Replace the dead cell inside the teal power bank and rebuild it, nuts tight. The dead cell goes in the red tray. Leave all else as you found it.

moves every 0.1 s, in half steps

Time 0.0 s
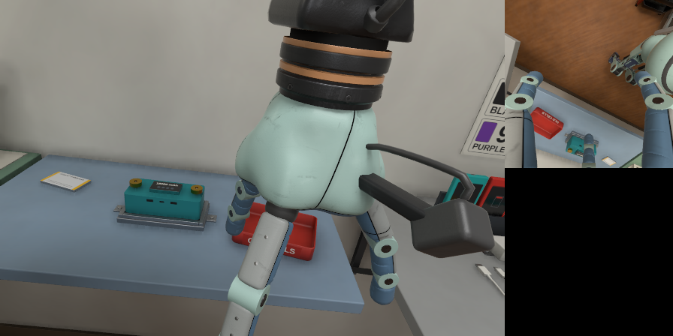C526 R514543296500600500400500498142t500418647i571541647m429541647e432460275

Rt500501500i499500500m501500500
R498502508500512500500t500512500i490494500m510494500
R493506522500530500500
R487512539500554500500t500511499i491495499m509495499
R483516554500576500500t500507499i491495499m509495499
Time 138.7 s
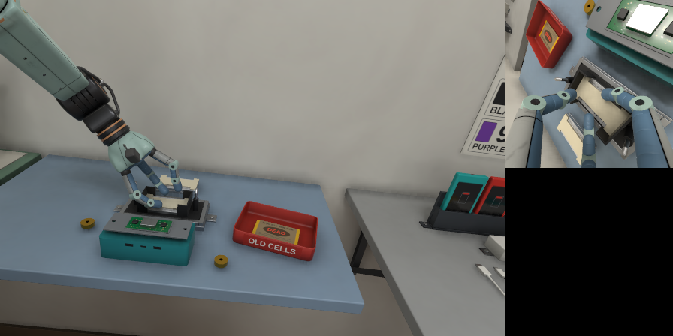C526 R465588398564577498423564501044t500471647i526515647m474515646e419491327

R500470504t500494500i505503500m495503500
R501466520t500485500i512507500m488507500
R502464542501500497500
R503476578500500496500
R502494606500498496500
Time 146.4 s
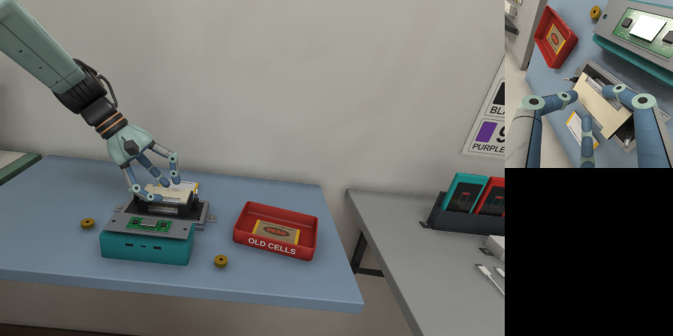C526 R465585398565576499424565501047t500473644i531513646m469513646e419490326

R499510498
R500514500
R500516500
R500516500i489497496m511497497
Rt500497501i492499498m507500498
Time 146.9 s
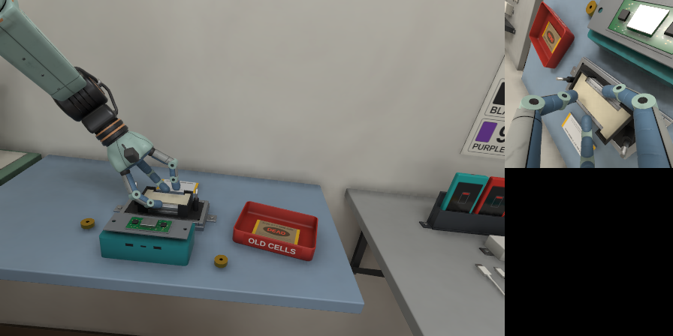C526 R465589398565576499424565501047t500473644i531513646m469513646e419492327

R500500500t500491502i500504500m500504500
R500496500t500487502i505507500m496506500
R500494500t500489502i506507501m495507501
Rt500494501m495506501
Ri502502500m498503500
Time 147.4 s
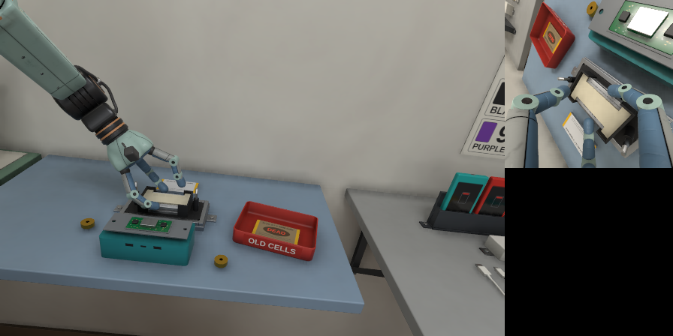C526 R465588398565576499424565501066t500460647i536520647m464521647e419492327

hold
hold
R500496500
R500490500
R500480500
R500474504t500497500i502502500m497501500
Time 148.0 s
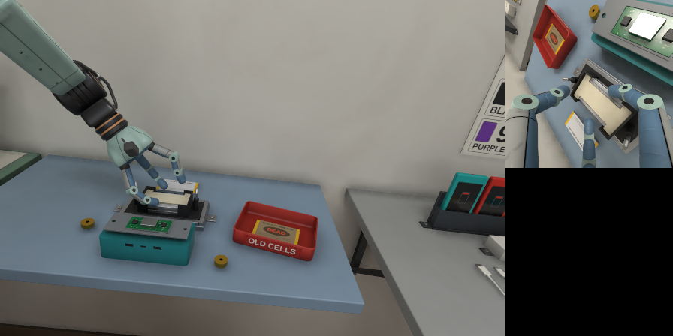C526 R465586398565576499424565501066t500460647i536520647m465521646e419490326

R501470522
R501470549t500497500
R501482583501500497500
R503496609
R503518609501500497500i501500500
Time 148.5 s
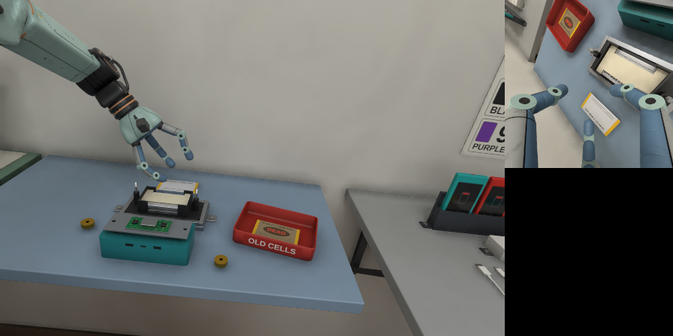C526 R466580418566575498425566501071t500456647i537522646m462522646e419502334

R503538591501498497500
R502552555503498496500
R501554522
R499544507
R499530503
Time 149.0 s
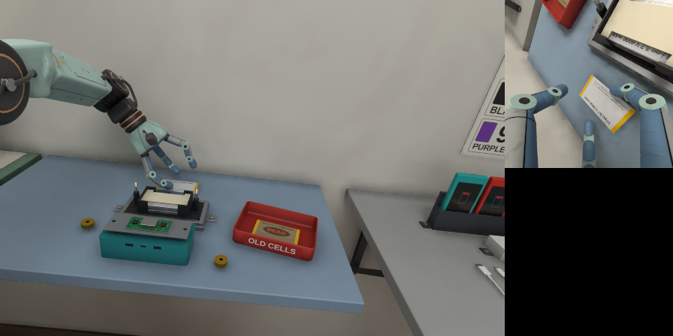C526 R466592428567574499426567501071t500456647i538522646m462522646e419524344

R500516500
hold
hold
hold
R501506502
R501512502500502500500t500506500i495497500m505497500
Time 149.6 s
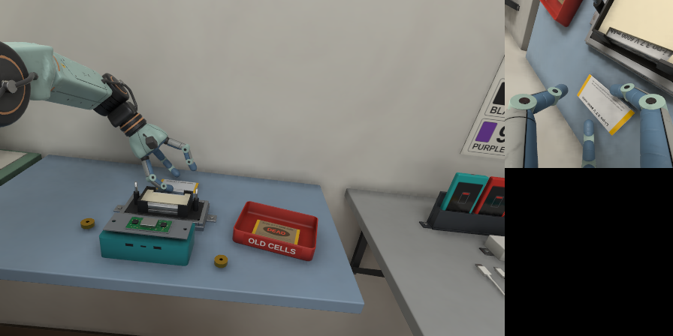C526 R466594428567574500426567501071t500456647i538522646m462522646e419525344

R500512500t500512500i490494500m510494500
R500508500t500512500i490494500m510494500
R500506500t500502500i498499500m502499500
Rt500503499i495497499m505498499
R500504500t500506498i490496497m509496497
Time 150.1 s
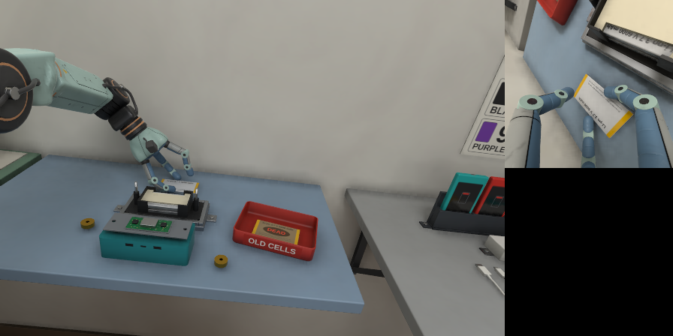C526 R466596428567574499426567502053t500466647i531516647m469517646e419527345

Rt500508498i489495497m511495497
R500504500t500506498
Rt500502499i489497497
hold
hold
R500500500499500503500
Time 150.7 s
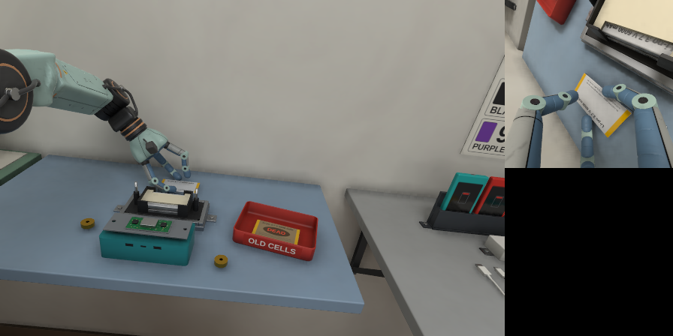C526 R466597428567574499426567502046t500474644i531513646m469514646e419527345

R500496500500500504500
R500492500500500504500
R500484500
R500462500
R501440493
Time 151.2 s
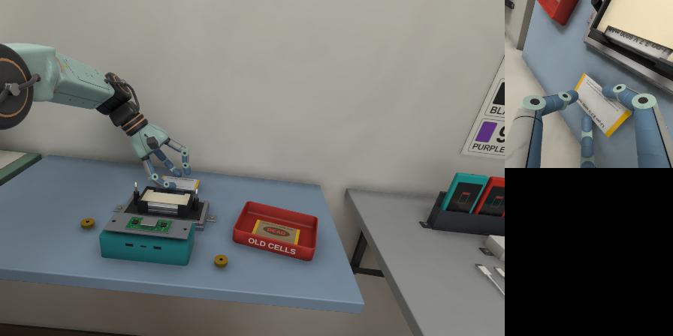C526 R466593428565576499424565502046t500474644i531513646m469514646e420525344

R499430460
R499436426
R499460403
R500486401
R500502414
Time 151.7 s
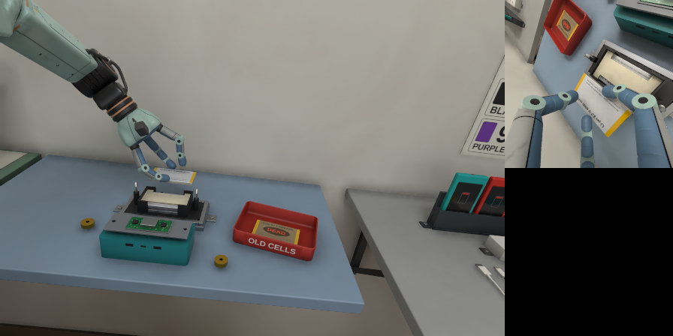C526 R466580409565576500424565502046t500474644i531513646m469514646e419496330

R500506432
R499508455
R499510476
R500508491
hold
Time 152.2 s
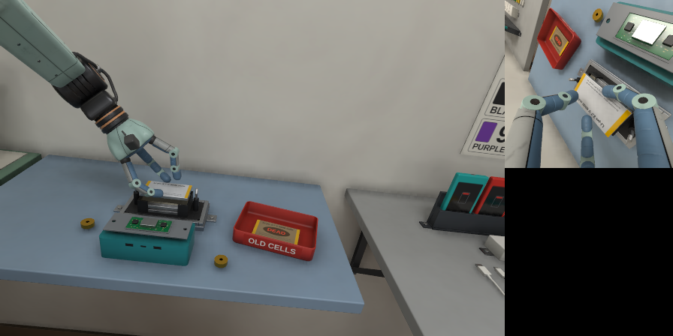C526 R466582398565576499424565502046t500474644i531513646m469514646e419489325

R500502500
hold
hold
R499498503489500506500
R497498504481500510500
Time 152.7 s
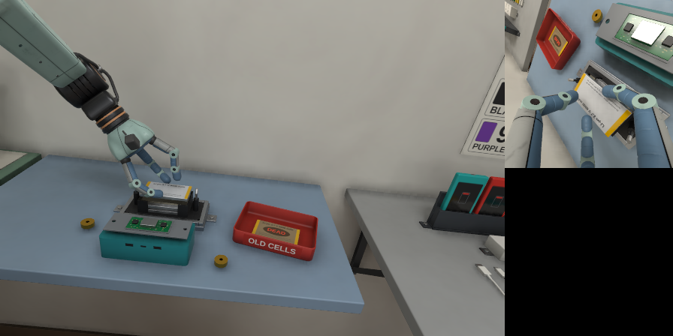C526 R466582398564577497423564500046t500474644i531513646m469514646e419490326

R499502503486500507500
R500508500
R502506499
R502504499
R500504500500500496500
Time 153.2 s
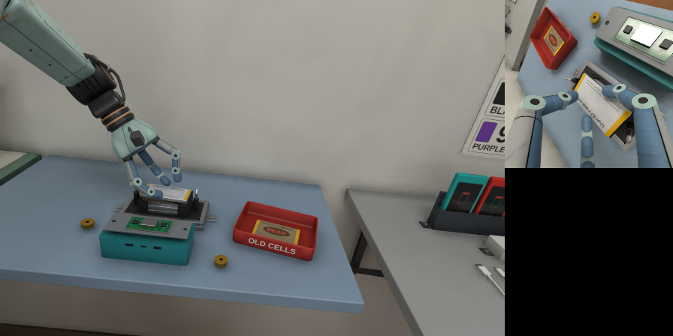C526 R466584398561579492421561496046t500474644i531513646m469514646e420492328

R497506499500500491500
R496504502500498491500
hold
R500502500509500500500
R500504496519502501500
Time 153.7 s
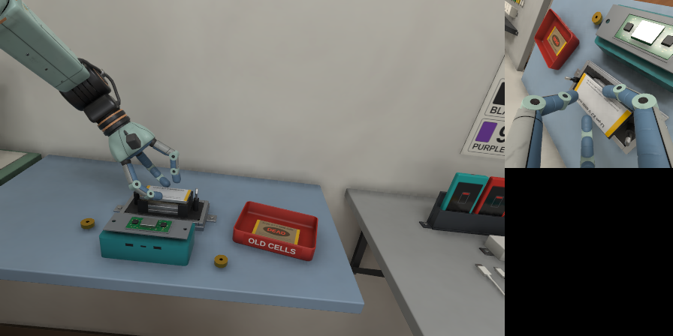C526 R465585399565576494424565497046t500474644i531513646m469514646e419493328

R500502496
R499502498504500500500
R500506500
R500506500m510498497
Rt500496501i493500498m507500498
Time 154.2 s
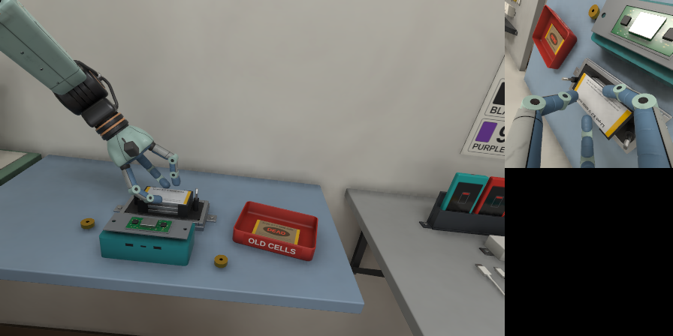C526 R465586398565576498424565501046t500474644i531514646m469514646e419491326

R500498500t500490502i499504500m500504500
R500496500t500486502i504506500m496506500
R499494498i505507500m495507500
Ri505505500
hold
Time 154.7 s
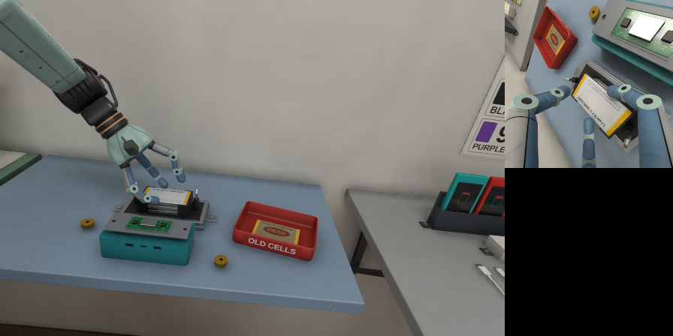C526 R465585398565576498424565501064t500460646i535520646m465520646e419490326

Ri501500500m499500500
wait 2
R500496500
R500488500t500493500i505503500m495503500
R501468497500508504500i506504500m494504500
R500452491500518509500t500494500
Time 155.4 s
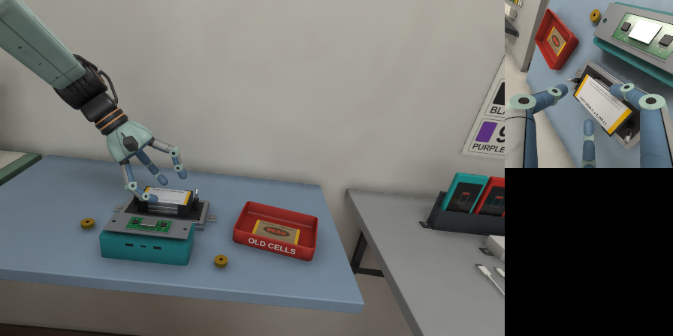C526 R465582398564577497423564503074t500455646i539522646m461522646e419489325

R503456480502538517500
R503472471506556524500
R504486469509562525500
R505494466511564526500
R505498463513564525500
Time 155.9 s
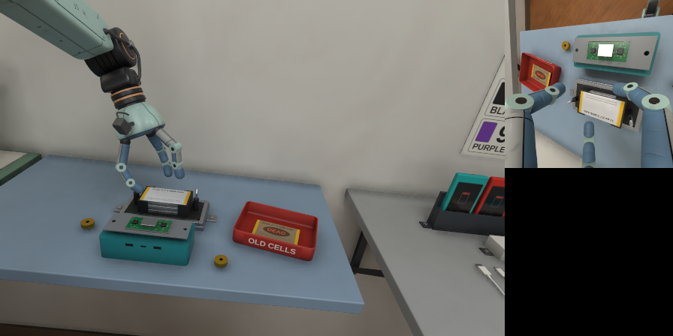C526 R465575390540589477423546545080t500452646i542524646m459524646e425489324

R505498463517564523500
R504500464520564521500
R504498461522564520500
R504500460525564516500
R502500461526562511500
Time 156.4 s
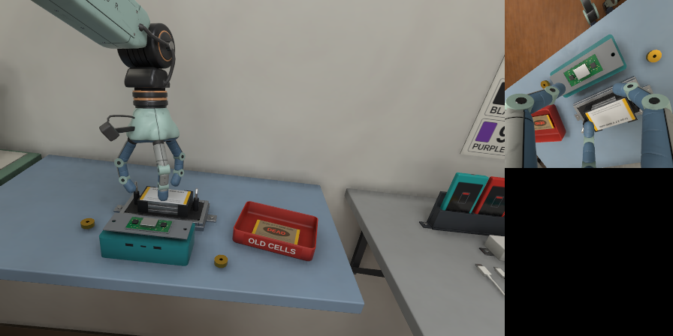C526 R465575379509598481458521588080t500452646i542524646m459524646e432481315

R501506463524560507500
R503512467523552506500
R502524474518542504500
R501532481512530501500
R500532491506514499500
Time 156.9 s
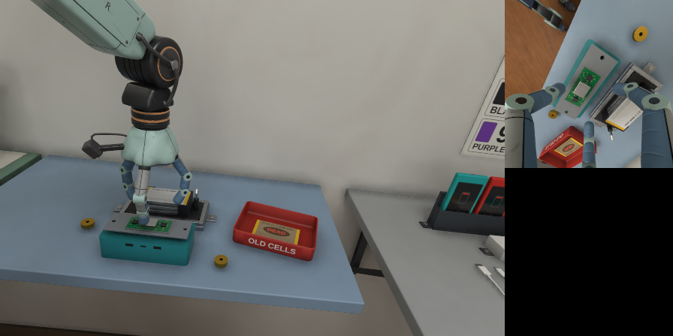C526 R466580372500600499501501600080t500452646i542524646m459524646e432474306

R499524498
R500514500500500500500
hold
hold
hold
R500506500
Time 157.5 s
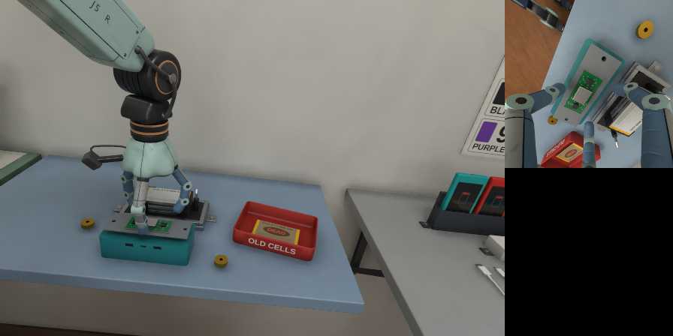C526 R466584372500600500502500600080t500452646i542524646m459524646e432474306

R498512501t500506500i495497500m505497500
R498512501t500512500i490494500m510494500
R500508500t500512500i490494500m510494500
R499506498t500512500i490494500m510494500
R500504500t500505500i496498500m504498500
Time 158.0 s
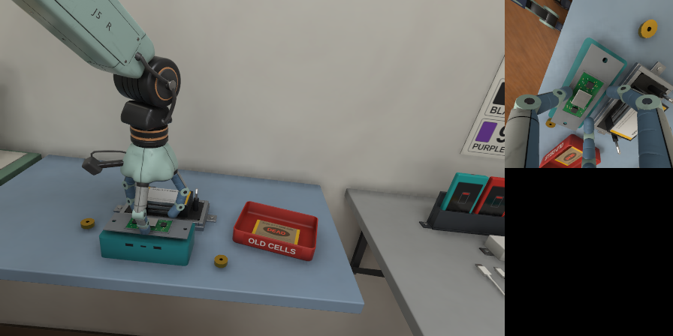C526 R465586372500600500502500600057t500465647i532519646m468519646e432475307

R500502500t500502500i496498500m500500501
Rt500500499i496497500m498500500
hold
Rt500504499i497497499m504497499
Rt500508498i493494497m509494497
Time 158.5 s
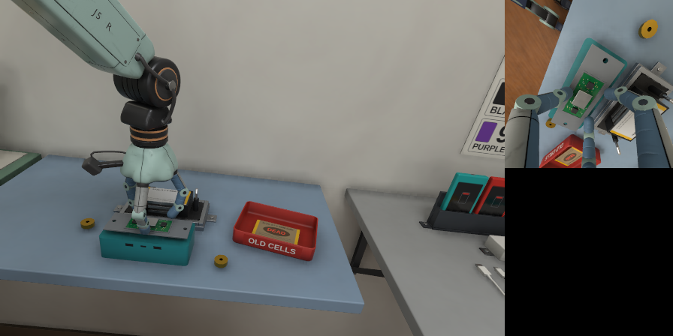C526 R465586372500600500502500600055t500464646i529518647m468518646e432475307

Rt500511498i490493496m513493497
hold
R500500500
R500496500m504493498
R500494500
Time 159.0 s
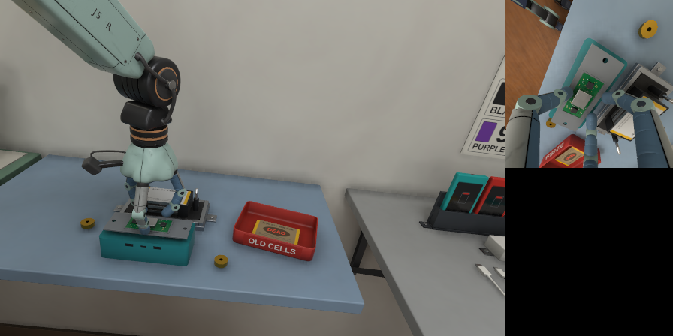C526 R465586372500600500502500600046t500464647i522518645m478518645e432475307

R499488503
R499468512
R501452527
R501458563
R501472592500498500500
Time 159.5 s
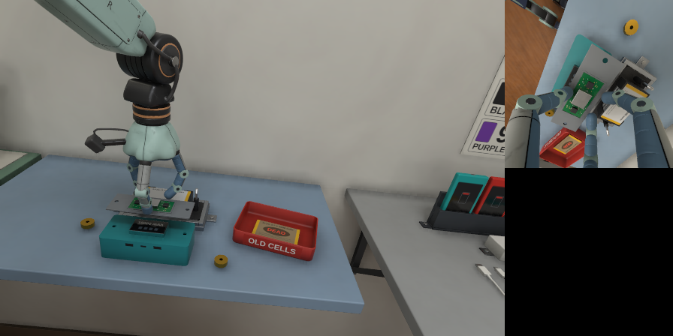C526 R465577379500600500502500600046t500464647i522518645m478518645e432476308

R501490583
R500504556
R501510527
R499512507
R500510500
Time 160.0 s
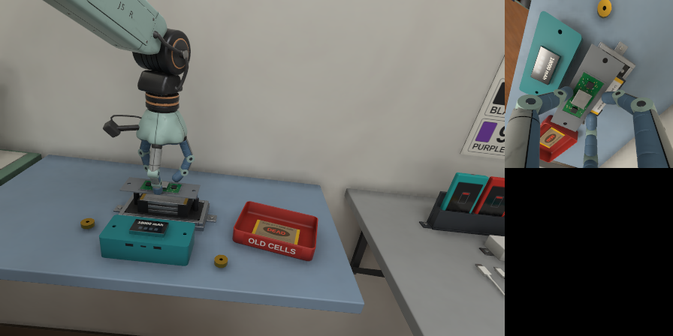C526 R465578392500600500501500600046t500464647i522518645m478518645e434484317

R500508500
hold
hold
hold
R501500502
R501500506
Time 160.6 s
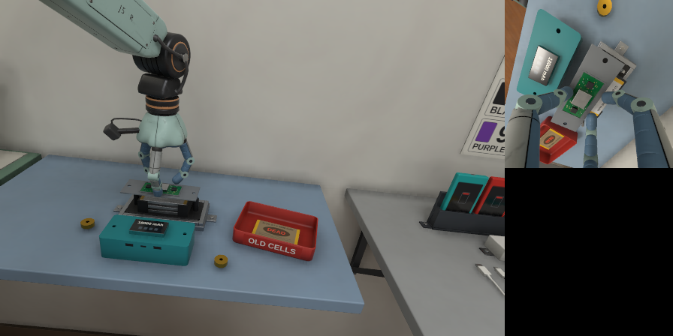C526 R466579392500600500501500600046t500464647i522518645m478518645e434484317

R500500509498500501500
R499500512
R499500512
R499500512
R499500512
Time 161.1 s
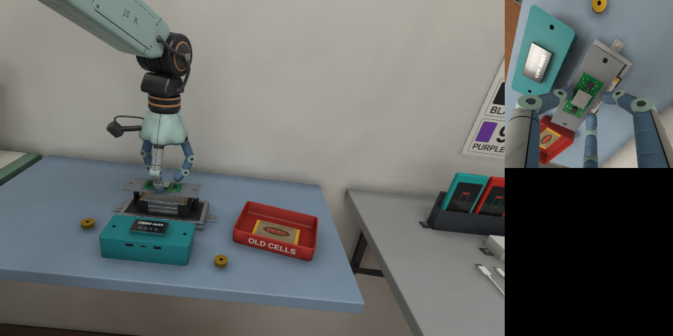C526 R465579395500600499501501600046t500464647i522518645m478518645e435486320

R499502512
R501500511499500498500
R501500511
R499500512498500501500
R500502513
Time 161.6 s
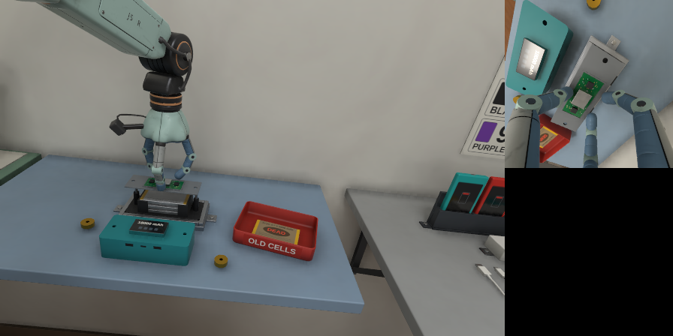C526 R465579398500600498501502600046t500464647i522518645m478518645e435489322

R502502512
R501500511
R500500509
R499504507
R500506504
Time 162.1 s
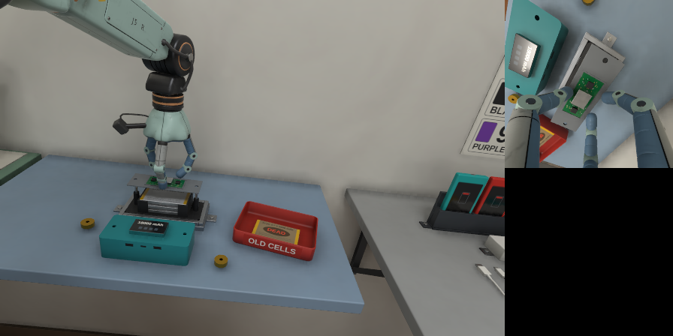C526 R466580401500600498501502600046t500464647i522518645m478518645e436492324

R499506503
R501508502
R500508500
R500506500
R500506500
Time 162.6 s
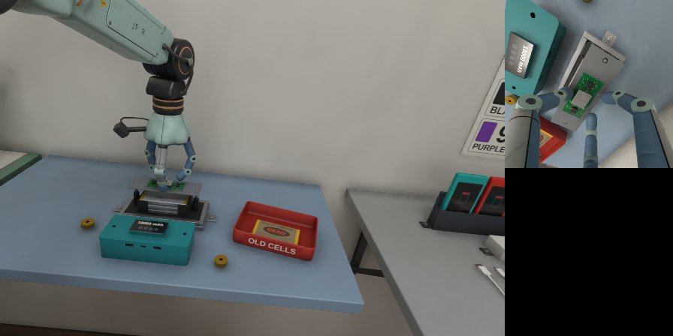C526 R466582401500600498501502600046t500464647i522518645m478518645e436493325

R500506500
hold
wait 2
R500502500
R500506500497500499500
R500506500
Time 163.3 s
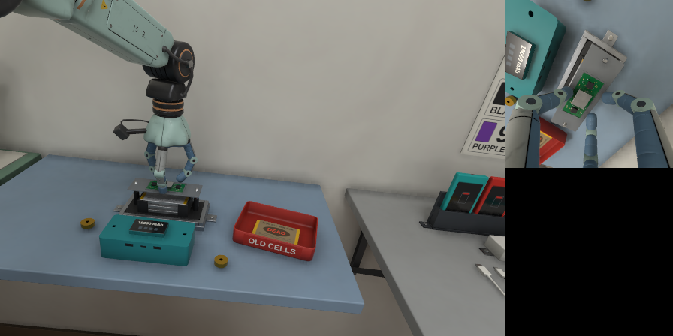C526 R466583401500600498501502600046t500464647i522518645m478518645e436493325

R500504500
R502504499
hold
R500504500
R500506500
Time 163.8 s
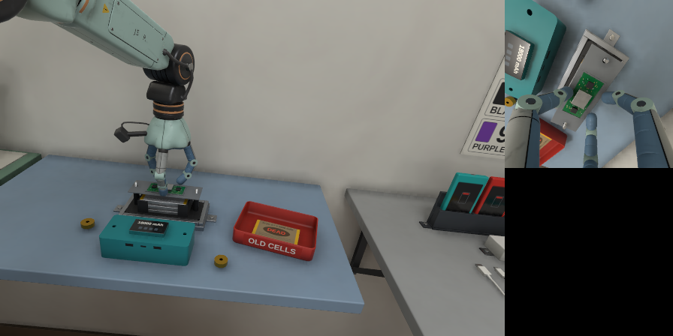C526 R466584401500600497501503600046t500464647i522518645m478518645e436494326

R500508500
R500510500
R500510500
R500510500
Rt500509498i498495499m501495499
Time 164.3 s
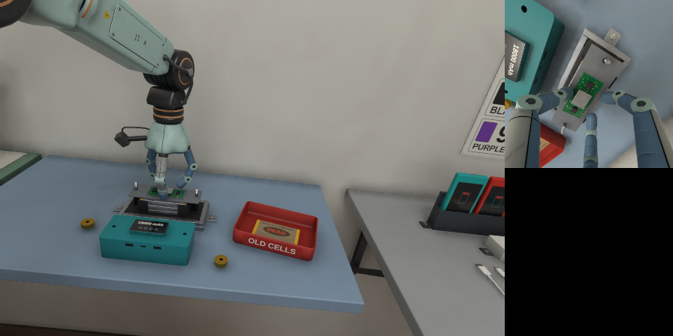C526 R466587401500600497501503600046t500464647i522518645m478518645e437495326

Rt500501499i507500501m493500501
R500498500t500491500i516505502m484505502
R500496500t500488500i519507502m481507502
R500496500t500488500i515506501m485506501
Rt500494500i508503500m492503500
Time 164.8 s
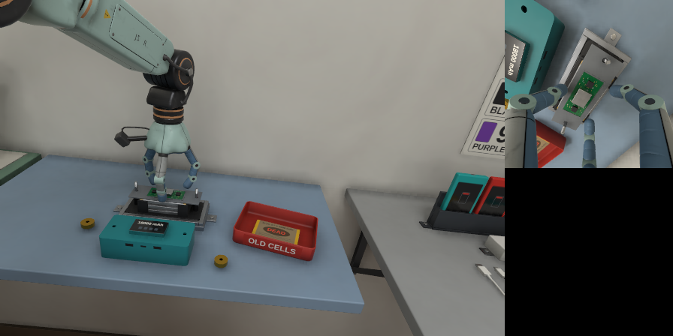C526 R466586401500600497501503600075t500454647i539523647m461523647e436495326

hold
Ri501500500
hold
R500498500
R500496500
R500490500
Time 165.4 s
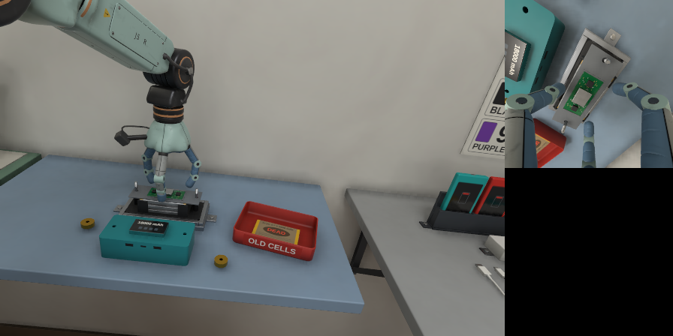C526 R466586401500600497501503600080t500452647i542524647m458524647e436494326

R500484500
R499472494t500488500i510506500m490506500
R500454482t500484500i514508500m486508500
R499454455
R498470415503500501500
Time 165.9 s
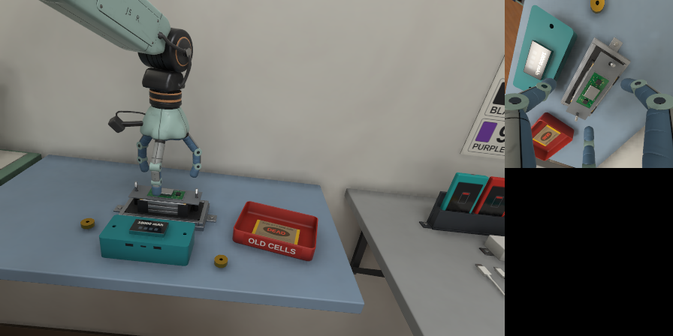C526 R466577396501600497501503600107t500438647i553531647m447531647e435488321

R498490394
R498506394503500501500
R498526420
R499542451
R499544478
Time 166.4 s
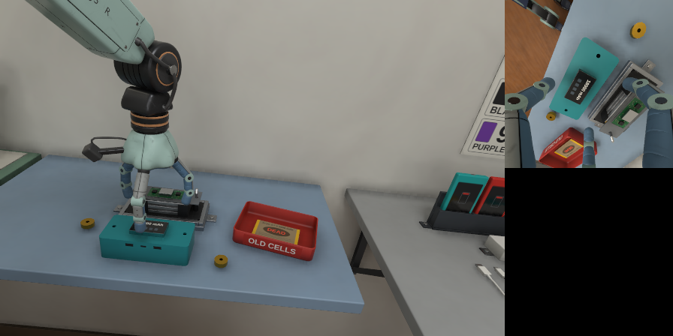C526 R465581373500600500501500600112t500436647i555532647m445532647e432474306

R499534494
R500520500500500500500
hold
R500502500
hold
hold
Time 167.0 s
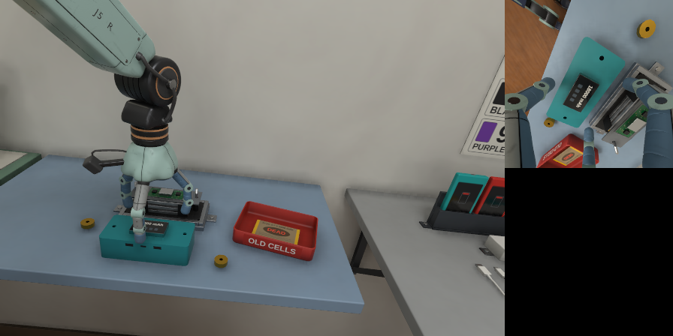C526 R465586373500600500501500600112t500436647i555532647m445532647e432475308

R500510500
R500522500t500508500i495497500m504498500
R500530500t500514500i490494500m509494500
R501528502i490494500m509494500
R500522500t500501500i490494500m510494500
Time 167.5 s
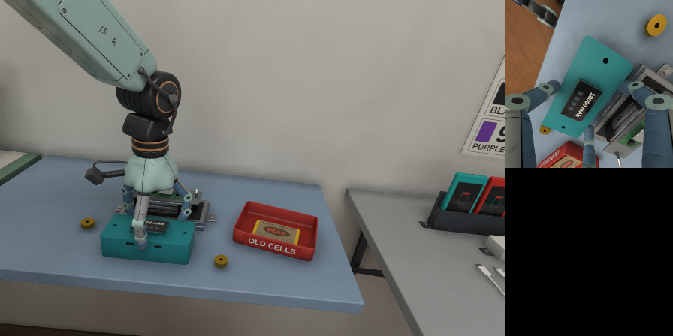C526 R465592373500600500501500600096t500444647i548529647m451529647e433477310

R500520500t500494500i501500500m510494500
R500516500t500494500m509493500
R500510500t500503500i497497500m500498500
Rt500509500i489493499m505496499
Rt500514500i483490498m510494498
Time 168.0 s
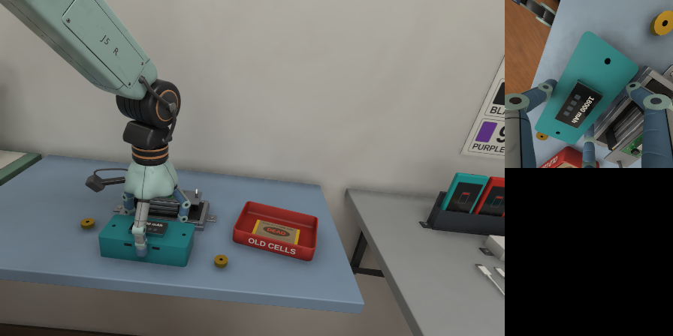C526 R465595373500600500501500600089t500441647i543527647m459524647e434479311

Ri487491498m512493498
Rt500517499i487489498m514490497
Rt500518499i492491499m512488498
Rt500517499i492490499m509488498
Rm507488498
R500498500
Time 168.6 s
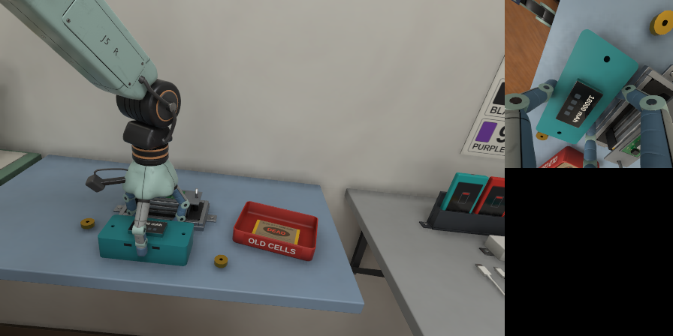C526 R465595373500600500501500600081t500442647i537525646m465524646e434479311

R500494500i493489498m506486498
R500488500
R500482500
R500476500i495489499m506487498
R500470500
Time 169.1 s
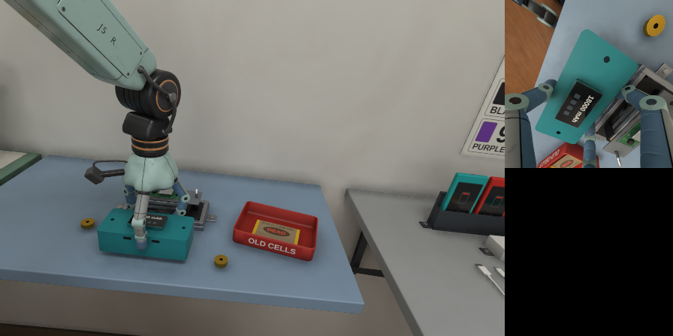C526 R465590373500600500501500600081t500441647i536524646m464523646e433477310

R500458500
R499444503i496490499m506486498
R500430518
R500426538i497490499m505486498
R501448565
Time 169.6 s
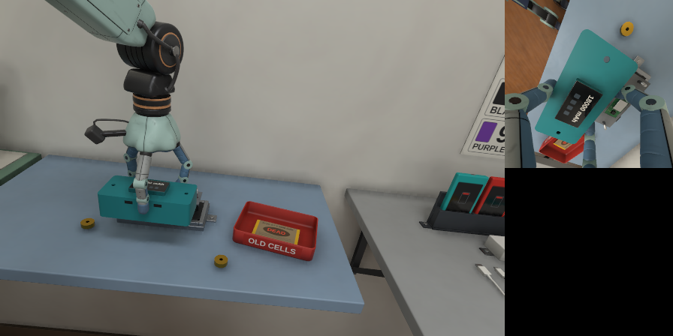C526 R465575377500600500501500600081t500441646i536524647m464523646e431474306

R502480585t499518499i498489498
R502496598
R500502595
R502508572
R502516546t499518499i499489499m506487497
